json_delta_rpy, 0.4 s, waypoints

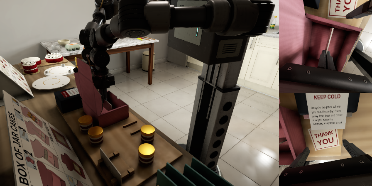R 551 -219 72, 0 0 -100, 47 -88 0, 110. L 528 -37 100, 0 0 -100, -95 -30 0, 2. Base. Camera 626 727 528, -31 -83 -46, -94 34 1

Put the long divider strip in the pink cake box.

{"right": {"position": {"x": -0.2, "y": 0.0, "z": -0.1}}, "left": {"position": {"x": -0.5, "y": -0.8, "z": -36.6}, "rotation": {"roll": -0.1, "pitch": -0.3, "yaw": -0.1}, "grip": 0.00}}
